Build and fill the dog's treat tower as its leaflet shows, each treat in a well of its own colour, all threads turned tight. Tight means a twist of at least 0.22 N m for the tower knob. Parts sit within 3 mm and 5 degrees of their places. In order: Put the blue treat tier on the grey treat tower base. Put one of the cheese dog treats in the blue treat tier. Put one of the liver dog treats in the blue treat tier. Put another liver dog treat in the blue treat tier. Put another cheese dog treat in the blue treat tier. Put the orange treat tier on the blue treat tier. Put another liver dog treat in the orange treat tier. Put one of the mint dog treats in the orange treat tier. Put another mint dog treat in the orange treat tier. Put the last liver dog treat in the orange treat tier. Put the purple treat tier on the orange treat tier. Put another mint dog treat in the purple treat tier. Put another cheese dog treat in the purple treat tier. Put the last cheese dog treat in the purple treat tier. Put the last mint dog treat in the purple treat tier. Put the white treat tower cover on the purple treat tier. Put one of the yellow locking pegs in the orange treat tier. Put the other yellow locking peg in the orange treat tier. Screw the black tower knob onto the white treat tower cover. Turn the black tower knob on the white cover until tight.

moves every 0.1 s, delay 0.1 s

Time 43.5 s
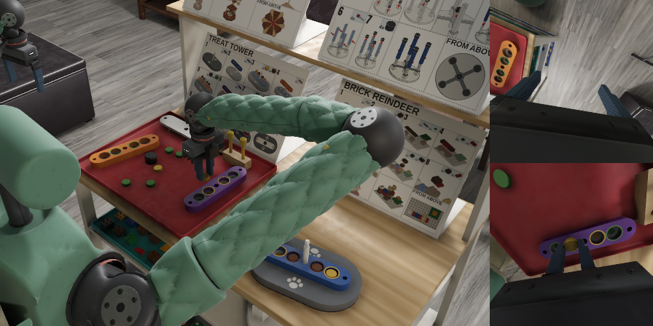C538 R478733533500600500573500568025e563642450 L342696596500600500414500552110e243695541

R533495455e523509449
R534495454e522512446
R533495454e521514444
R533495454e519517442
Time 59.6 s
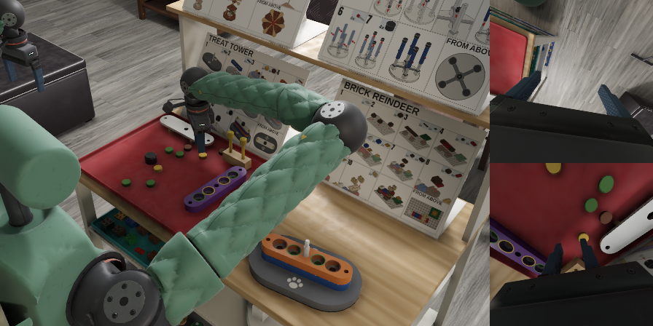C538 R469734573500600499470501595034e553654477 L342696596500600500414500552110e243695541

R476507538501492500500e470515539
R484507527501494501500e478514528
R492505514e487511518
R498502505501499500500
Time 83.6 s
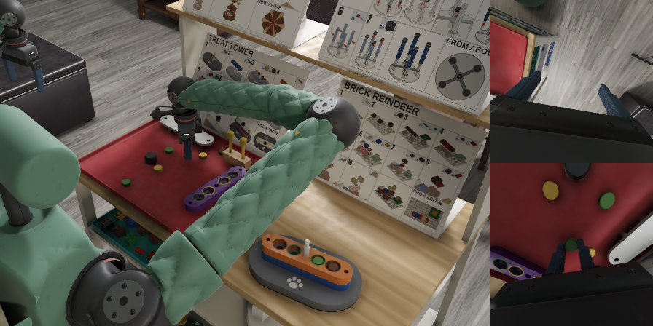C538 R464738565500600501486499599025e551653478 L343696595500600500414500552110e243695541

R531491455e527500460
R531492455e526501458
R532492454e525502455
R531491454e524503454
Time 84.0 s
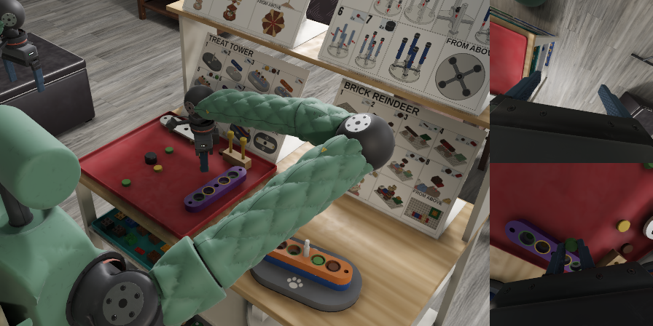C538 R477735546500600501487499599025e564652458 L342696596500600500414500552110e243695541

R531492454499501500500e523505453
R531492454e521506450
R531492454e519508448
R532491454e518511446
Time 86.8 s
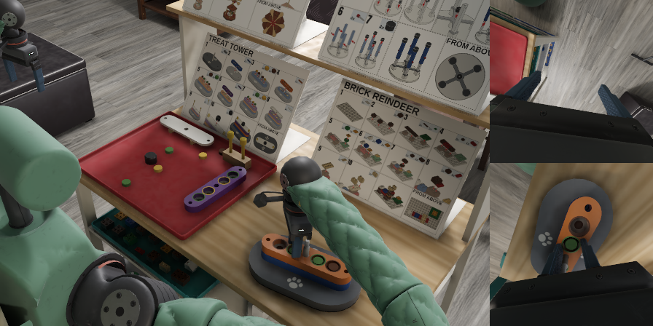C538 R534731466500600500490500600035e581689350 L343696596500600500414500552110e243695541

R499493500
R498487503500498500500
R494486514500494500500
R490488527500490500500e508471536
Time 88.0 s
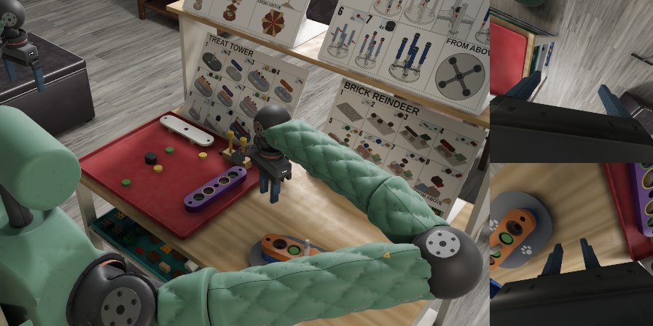C538 R519721504500600499444500583035e584662397 L342696596500600500414500552110e243695541

R481493551501481500500e489486561
R481492550501481500500e487490560
R481492549501481500500e486493557
R481492550501480500500e484495557
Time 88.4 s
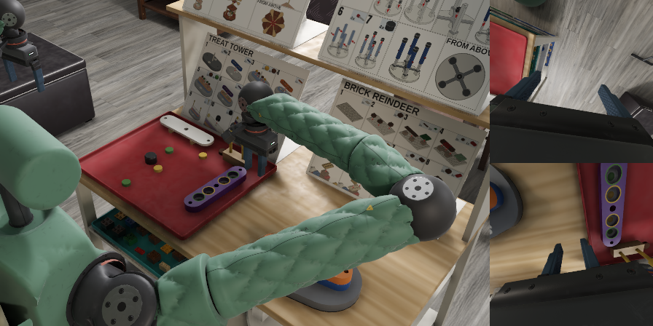C538 R510718527500600499423501563035e579656422 L342696596500600500414500552110e243695541

R481493550501481500500e482497556
R481492550501481500500e480499556
R481493550500481500500e479501554
R481492550500481500500e477503553
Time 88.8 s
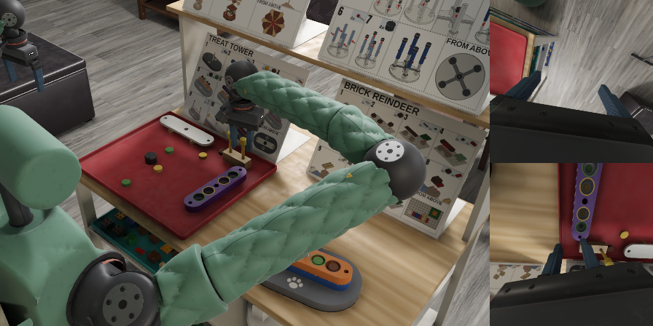C538 R501716549500600500408500539035e572653444 L342696596500600500414500552110e243695541

R481493550501481500500e475504552
R481493549501481500500e474505549
R482495547501482500500e473507548
R485501541501484500500e476510541
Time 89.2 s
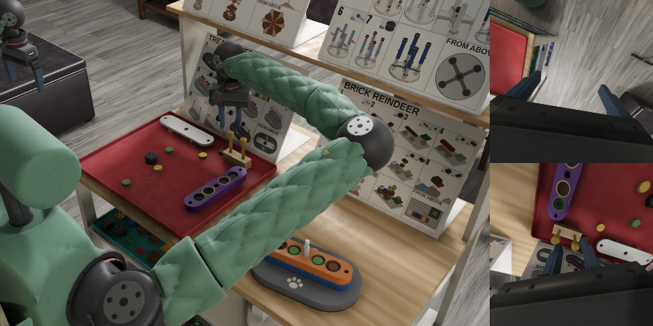C538 R493713571500600499401500511035e562654465 L342696596500600500414500552110e243695541

R490516528501489500500
R494533515501494500500
R499544505501497500500
R500547500e500523512
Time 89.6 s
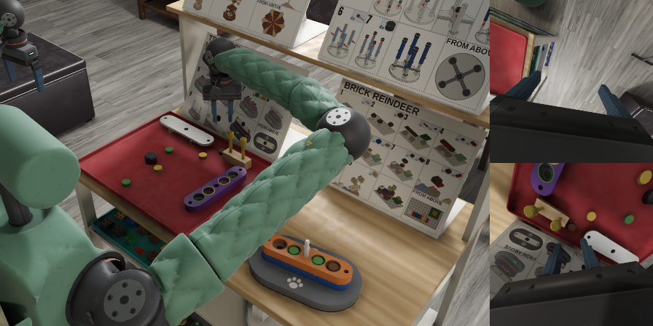C538 R487720584500600500400500494035e555659477 L342696596500600500414500552110e243695541

R500538498
R500524498
R500511498
hold
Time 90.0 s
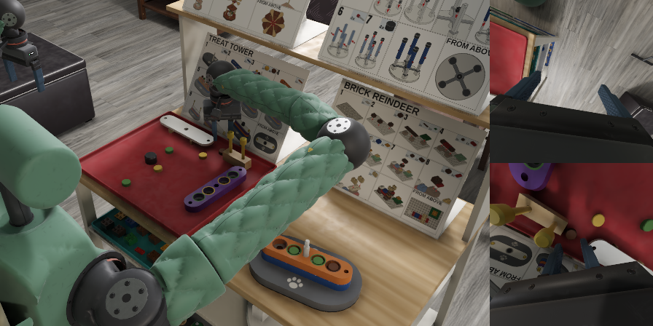C538 R487736584500600500400500493035e557666479 L342696596500600500414500552110e243695541

R500499499
hold
R500500499
R500507499
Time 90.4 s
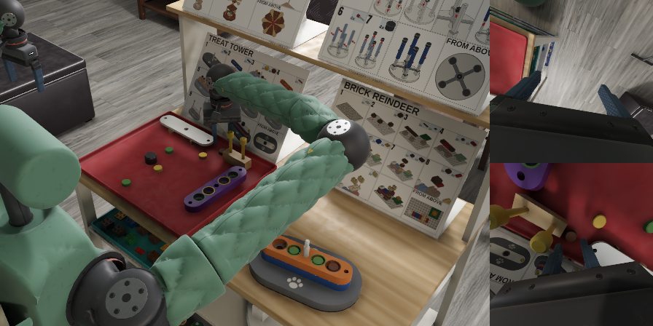C538 R487738584500600500400500493035e557667479 L342696596500600500414500552110e243695541

R500515499
R500518499
R500515499
R500508499
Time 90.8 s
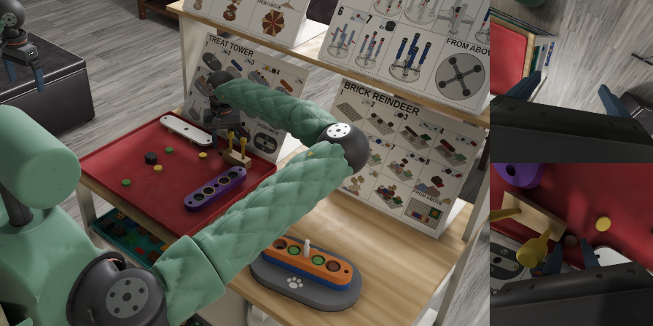C538 R487744585500600500400500493035e557670480 L342696596500600500414500552110e243695541

hold
hold
R501499498500500500485
hold
hold
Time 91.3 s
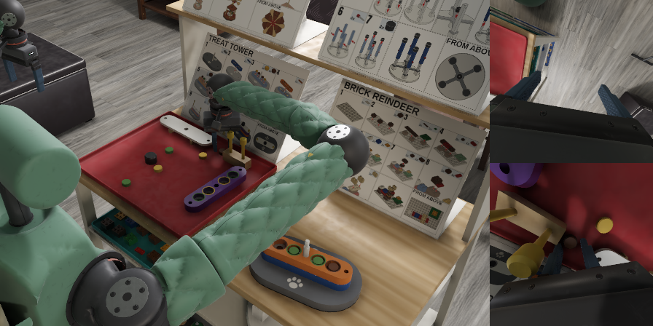C538 R487746585500600500400500493035e557671480 L342696596500600500414500552110e243695541

R500498499
hold
hold
R500499499500500500494
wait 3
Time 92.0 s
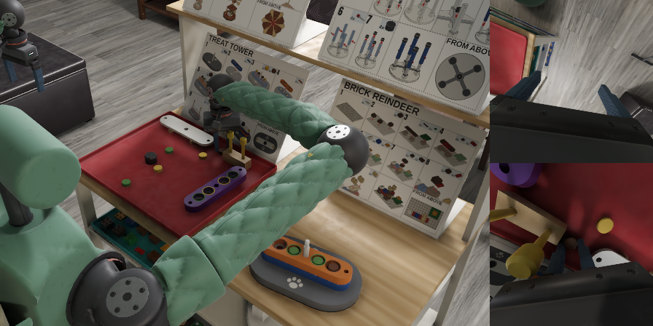C538 R487746585500600500400500493025e557671480 L342696596500600500414500552110e243695541

R500487498
R500473498e496490501
R500458499e494482500
R500449499e493481500
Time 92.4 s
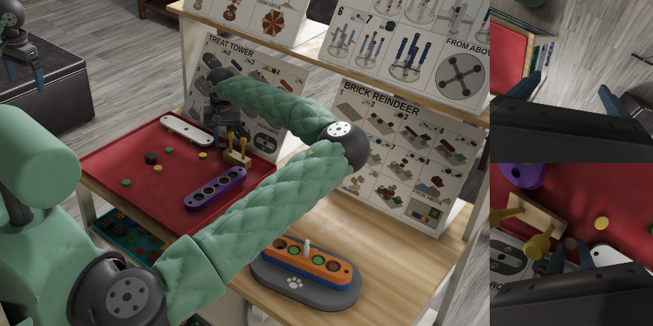C538 R487739584500600500400500493025e557668480 L343696596500600500414500552110e243695541

R501444498e493479498
R502447495e494479496
R504456486
R508472474
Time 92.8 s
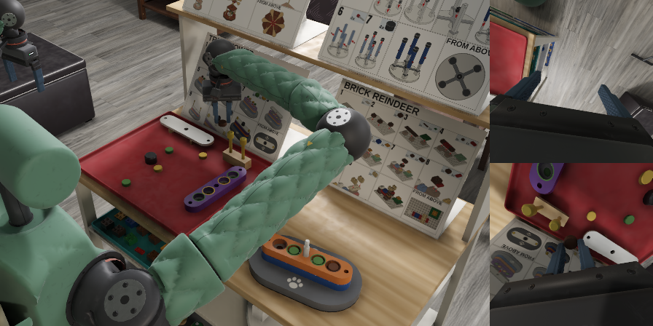C538 R488716583500600500400500493025e555658476 L342696596500600500414500552110e243695541

R514488461
R517499451500501500500
R518505446e525504461
R518506445e524504459
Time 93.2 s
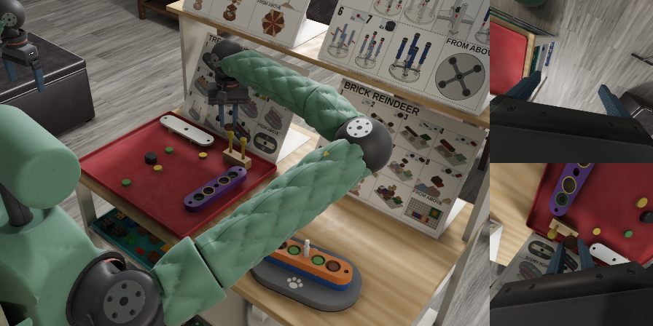C538 R493713566500600501400500493025e563656464 L343696596500600500414500552110e243695541

R517506445e523507459
R517506445e522509457
R518506445e520510456
R519506446e519511454
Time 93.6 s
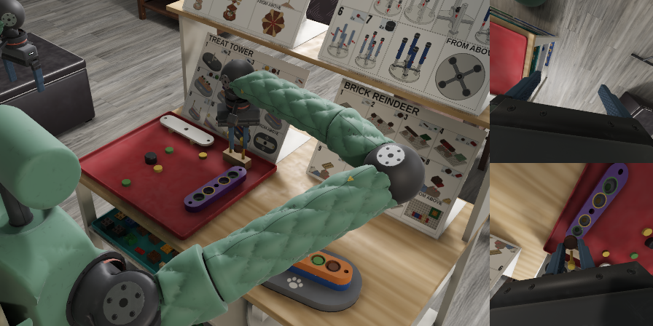C538 R501716544500600501400500494025e574657443 L342696596500600500414500552110e243695541

R519506445e518512452
R518506445e515513452
R518506445e513515450
R518506445499501500500e512516447
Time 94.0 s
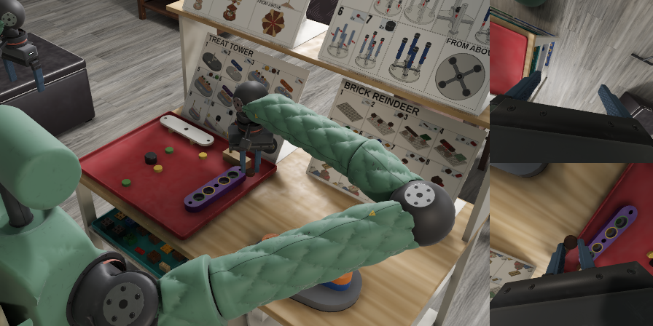C538 R509719521500600501400500494025e582662421 L343696596500600500414500552110e243695541

R518506446e509517448
R518506445e507519445
R518506445e505523443
R518506446e502525442
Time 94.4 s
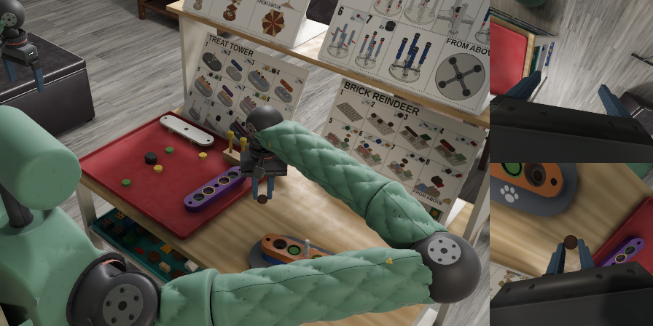C538 R516722498500600500400500494025e586669396 L342696596500600500414500552110e243695541

R518505448e499526443
R517505450e496526445
R513504461e496522456
R509503474e496514472
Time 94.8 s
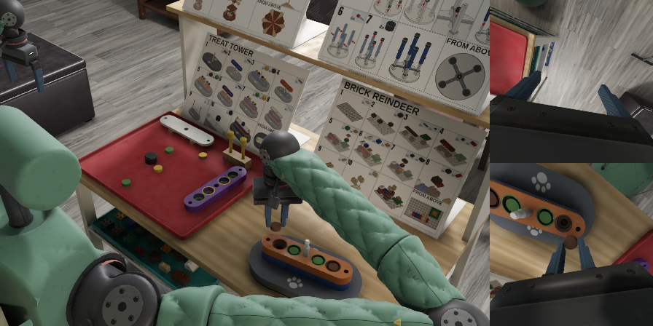C538 R524724476500600500400500495025e585680370 L342696596500600500414500552110e243695541

R504501487
hold
hold
hold
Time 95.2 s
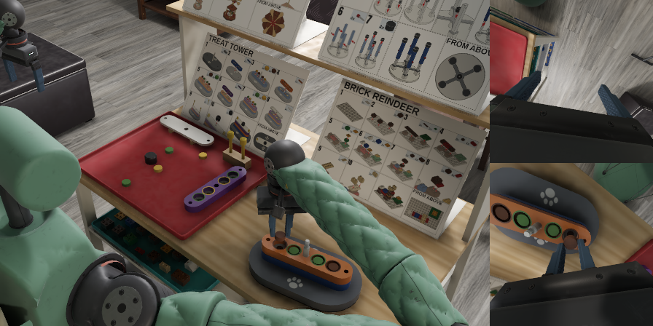C538 R525725472500600500400500494025e584684362 L343696596500600500414500552110e243695541

R501506499
R501512498
R501515498
R501513498501500500510
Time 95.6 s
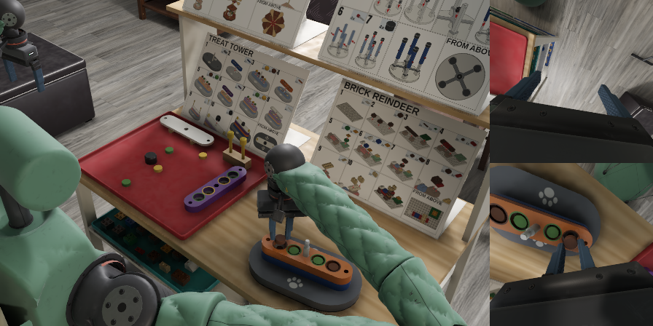C538 R525728472500600500400500495025e584685361 L343696596500600500414500552110e243695541

R500507499501500500509
hold
hold
R500498499
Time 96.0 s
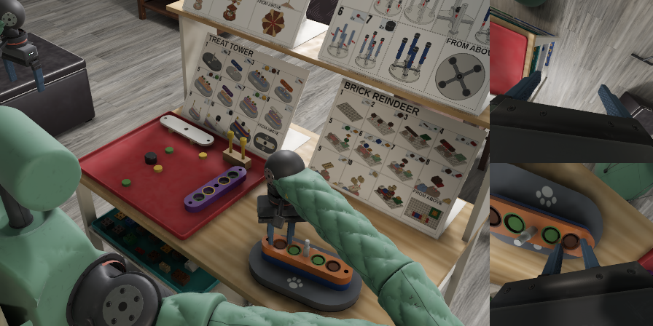C538 R525731472500600500400500495034e584687361 L343696596500600500414500552110e243695541

R500491500500501500500
R498485503500502500500
R491484513500505500500
R483488525500509500534e506476540
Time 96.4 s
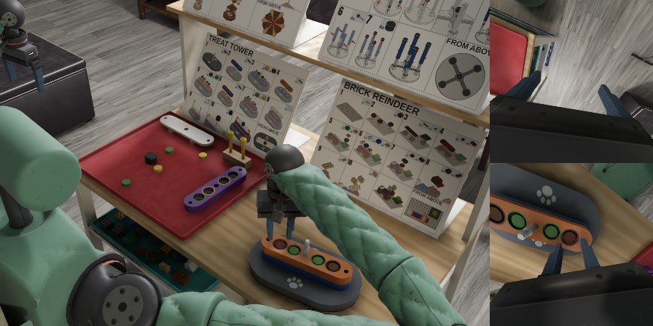C538 R525727473500600500400500497034e584685362 L343696595500600500414500552110e243695541

R477493536500512500500e506471554
R474498541500514500500e504472561
R473503542500515500500e502476563
R472504543501516500500e499478564
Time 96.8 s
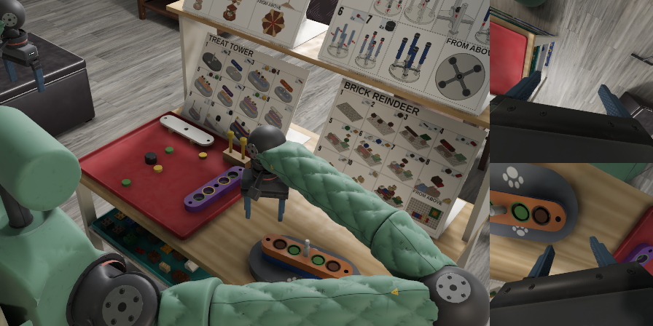C538 R515726489501600499401501515068e586675382 L343696596500600500414500552110e243695541

R473505542501516501500e496482562
R473507542501516501500e493485563
R474508542501515500500e491486561
R473508542501515500500e488488561
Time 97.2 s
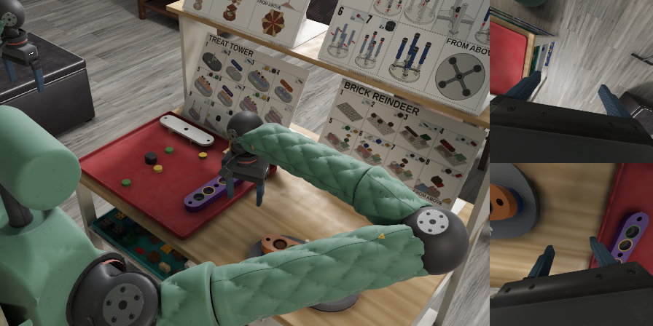C538 R503729507500600499407500538068e585666408 L343696596500600500414500552110e243695541

R473507543501515500500e485489560
R473507542501515500500e483492558
R475507540501515500500e482494554
R477506537501513501500e482496549
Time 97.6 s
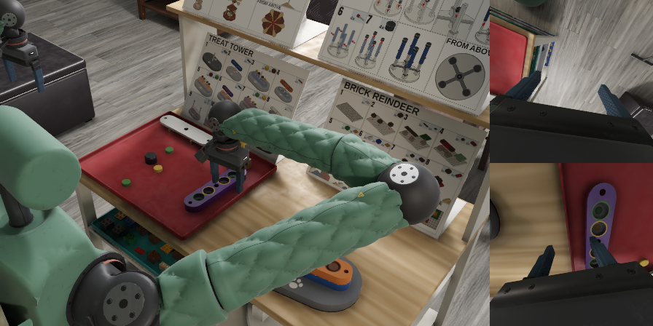C538 R491732526501600499418501557068e578660433 L342696596500600500414500552110e243695541

R483504528501510501500
R489503517501507500500
R495501507
R498499501
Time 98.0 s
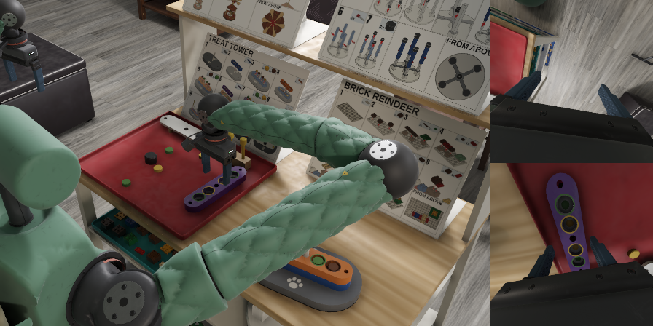C538 R484735537500600500427501568068e572658448 L342696596500600500414500552110e243695541

hold
hold
R501509499
R501519499
R501522499
